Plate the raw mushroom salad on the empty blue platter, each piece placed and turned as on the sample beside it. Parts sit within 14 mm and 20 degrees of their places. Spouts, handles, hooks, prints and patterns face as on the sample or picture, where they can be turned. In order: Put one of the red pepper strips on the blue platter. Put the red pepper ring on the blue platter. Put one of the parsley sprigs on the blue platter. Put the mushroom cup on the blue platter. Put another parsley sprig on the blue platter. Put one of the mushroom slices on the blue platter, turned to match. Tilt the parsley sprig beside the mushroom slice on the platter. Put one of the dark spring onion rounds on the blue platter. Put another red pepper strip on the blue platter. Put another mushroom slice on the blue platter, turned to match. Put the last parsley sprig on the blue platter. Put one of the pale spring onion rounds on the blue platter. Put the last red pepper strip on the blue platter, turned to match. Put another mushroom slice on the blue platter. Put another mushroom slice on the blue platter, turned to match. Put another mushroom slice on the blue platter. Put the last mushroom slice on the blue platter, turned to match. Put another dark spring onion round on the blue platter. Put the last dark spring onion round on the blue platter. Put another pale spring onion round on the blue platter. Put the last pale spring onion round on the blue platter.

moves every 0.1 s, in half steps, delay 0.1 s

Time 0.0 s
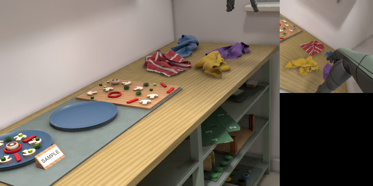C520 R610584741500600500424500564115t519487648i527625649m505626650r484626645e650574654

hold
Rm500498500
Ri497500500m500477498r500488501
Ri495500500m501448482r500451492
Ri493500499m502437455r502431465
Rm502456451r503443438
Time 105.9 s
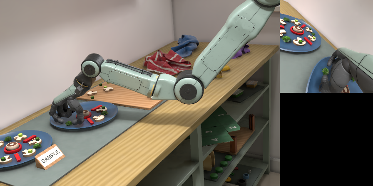C520 R415652604498600501407498536021t522528629i523585630m508552590r486549580e527619583

R513460548500496500500
R521472572500496500500
R523486589500496500500
R525496593500496500500
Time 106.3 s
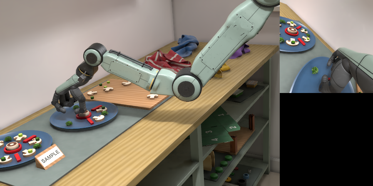C520 R417645614498600501406497534021t522528629i523585630m508552590r486549580e527618588

R527500593500494500500
R527500593500494500500
R527498593500496500500
R527500593500496500500
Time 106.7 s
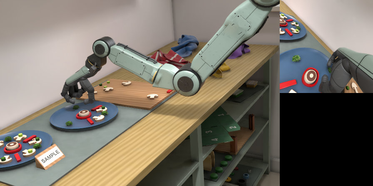C520 R423644635497600501405497530021t522528629i523585630m508552590r486549580e529617598

R527502593500496500500
R525498595500496500500
R527498595500494500500
R527500593502494500500
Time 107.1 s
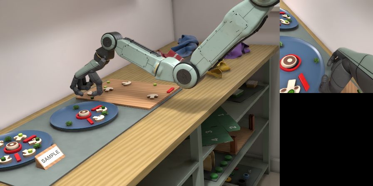C520 R429644655498600500404498527021t522528629i523585630m508552590r486549580e531613609

R527500593502496500500
R527498593500496500500
R527500593500496500500
R527500593500496500500
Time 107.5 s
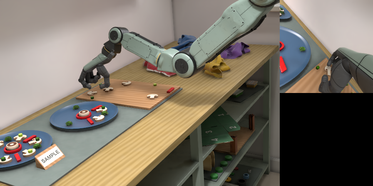C520 R435644676498600500403498523021t522528629i523585630m508552590r486549580e532607620

R524502585502496500500
R521506572502494500500
R515510554
R509512533
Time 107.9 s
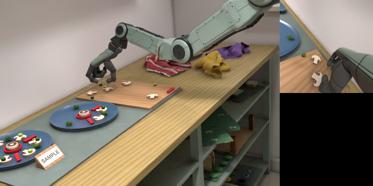C520 R441645695498600500402498519021t522528629i523585630m508552590r486549580e532597632

R505512515
hold
hold
hold
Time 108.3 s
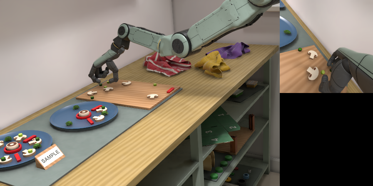C520 R442647699498600501402498519021t522528629i523585630m508552590r486549580e532594635

hold
R498508496t500504500i500497500
R499518492t500505500i500495500
R499524492i501495500
R498526496i501495500
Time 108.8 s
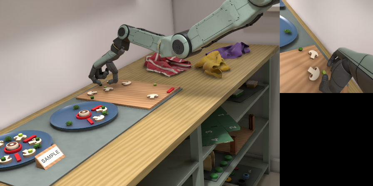C520 R442649698498600501402498519017t522531629i523582630m508552590r486549580e532595634

R500518500t500501500i501495500
R500510500t500502500i500495500
Rt500503500i500495500
Rt500504500i500495500
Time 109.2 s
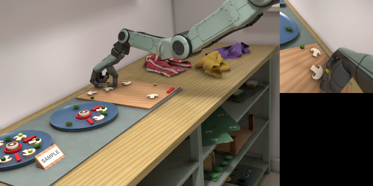C520 R442653698498600501402498519011t522533629i524576630m508552590r486549580e532595634

Rt500504500i501495500
Rt500503500i501495500
Rt500503500
Rt500503500
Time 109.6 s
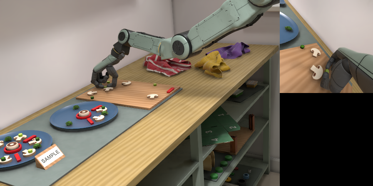C520 R442653698498600501402498519004t522538629i525569630m508552590r486549580e532595634

Rt500499499
R500500500t500501499i500498499m500500497r500500497
R500492500m500499496r500500496
R500482498t500503499i500497499m500500496
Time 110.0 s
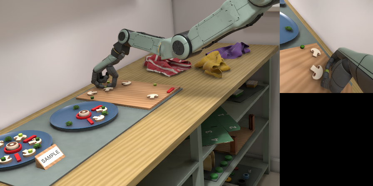C520 R442653698498600501402498519003t522538628i525568630m508552589r486549579e532595634

R501468488i500497499m500500496r500500497
R501460472i501497499m500500496r500500497
R501464448t501503499i501497499m500500497r500500497
R503476428m500501497r500501497
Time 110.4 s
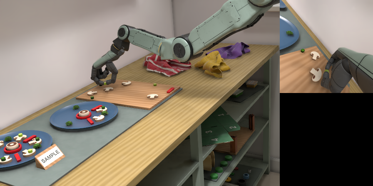C520 R442647695498600501402497519001t522539628i525567630m508552583r486549574e533598632

R502488414i500497499
R501496406
R503502404
R503502406
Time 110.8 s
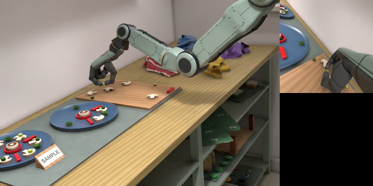C520 R442643677497600501402497519001t522539628i525567631m508553580r486550571e536610621

R501502404
R501500404
R503500404
R503502404
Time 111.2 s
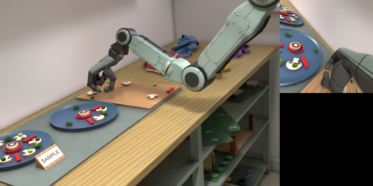C520 R443643656497600501402497519001t522539628i525567631m508553580r486550571e539620608

R503502404
R501500406
R501500406
R503502406
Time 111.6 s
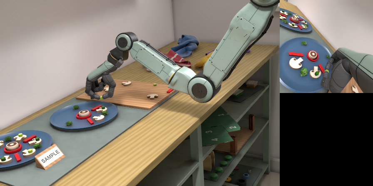C520 R443643635498600501402497519001t522539628i525567631m508553580r486550571e543626597

R503508412
R502514420
R502522438
R502532460
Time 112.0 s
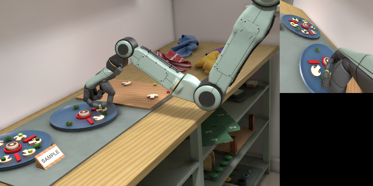C520 R444645616498600501402498519001t522539628i525567631m508553580r486550571e546630588

R500530482
R500522496
R500510500
R500504500
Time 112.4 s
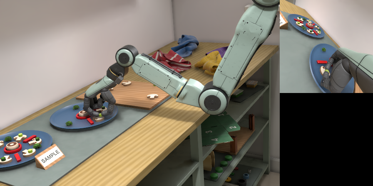C520 R444651610498600501402498519001t522539628i525567631m508553580r486550571e549632585

hold
hold
Rt500502500
R500502500t500501500i500499500
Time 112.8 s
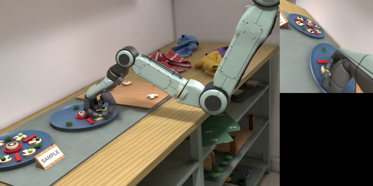C520 R444651610498600501402498519001t522539628i525567631m508553580r486550571e549632585

Rt500499500i500501500
hold
R500498500i500501500
R500496500t500499500i500501500
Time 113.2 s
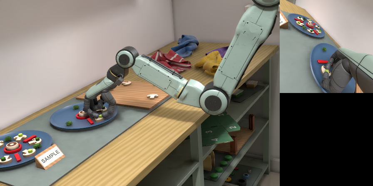C520 R444651610498600501402498519003t522538629i525568631m508553580r486550571e549632585

R500488500t500497500i499503500
R504478502t500494500i499508500m500500502r500499502
R515466514500502500500t500493501i499511499m500499506r500499505
R531462527500504500500t500496500m500500507r500499506
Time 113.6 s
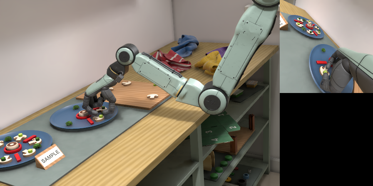C520 R445648611498600501402498519011t522533629i524574631m508553582r486549573e549632585

R552472543500504500500t500499500m499500506r500500505
R569484555500504500500t500502499r500500503
R578494562498506500500t500502500m500500502r500500502
R580500566498506500500
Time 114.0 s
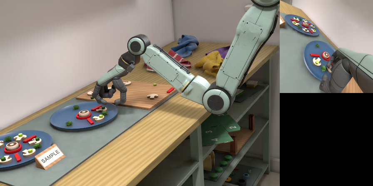C520 R457643621497600501403497522015t522532628i523580630m508552589r486549579e553633588

R580502566500506498500
R580500564
R578500564500504498500
R580502566500506498500
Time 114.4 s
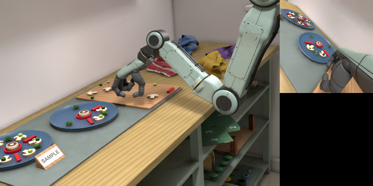C520 R475642635497600501403497526014t522533629i523580630m508552589r486548579e563636590

R580500566500506498500
R580500564500506498500
R578500564500506498500
R578502566500506498500
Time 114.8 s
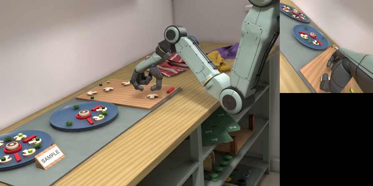C520 R493643649497600500405497530014t522533629i523580630m508552589r486548579e570638593

R578502566500506498500
R576506562500506500500
R563516552500506500500
R546528539502504498500
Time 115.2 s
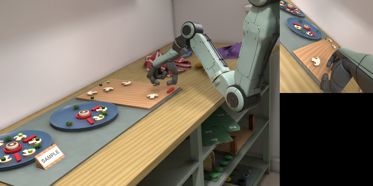C520 R510644663497600500406497535014t522533629i523580630m508552589r486548579e576638596

R528528523502502498500
R511524509
R502514500
R500504500
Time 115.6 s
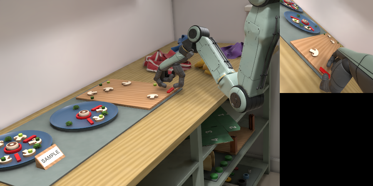C520 R515649667497600501407497536014t522533629i523580630m508552589r486548579e579638596

hold
hold
R500512500t500501500i500499500
R500522500t500504500i500496501
R500518500
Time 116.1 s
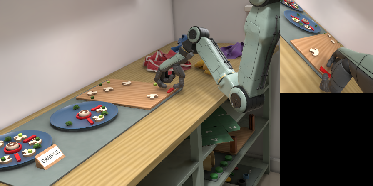C520 R515650667497600501407497536014t522533629i523580630m508552589r486548579e579639595

R500510500t500504500i500495500
Ri501494500
hold
Rt500502500i501495500
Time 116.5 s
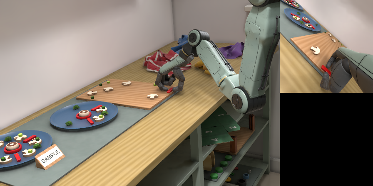C520 R515653667497600501407497536006t522537629i524574631m508552589r486548579e580639594

Rt500502500i500495500
Rt500502500
Rt500499499i500499499
Rt500501498i500498498m500500497r500500498
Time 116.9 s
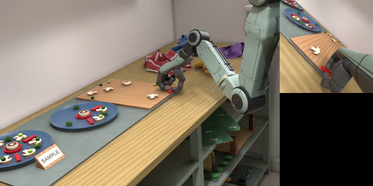C520 R515653667497600501407497536002t522539629i524569631m508552589r486548579e580639594

Rm500499496r500500496
Rt500503499i500497499m500500496
R500498500i500498500m500500496r500500497
R500490500t501503500m500500496r500500497
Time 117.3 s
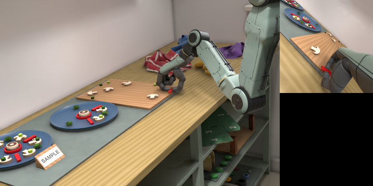C520 R515653667497600501407497536002t522539628i525568630m508552586r486549576e580639594

R498480498500502500500i500497500m500500497r500501497
R488468495500506500500m500501497r500501497
R475460490500510498500t501504499r500501498
R450464479500516498500
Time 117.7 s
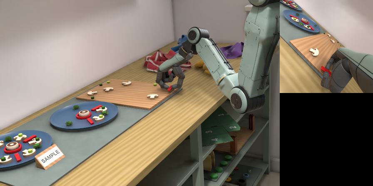C520 R514649667497600501407497538002t522539629i524568631m508553581r486549572e579639595

R427476471500524500500
R413488463500528500500
R405494461500528500500
R404498458500526502500
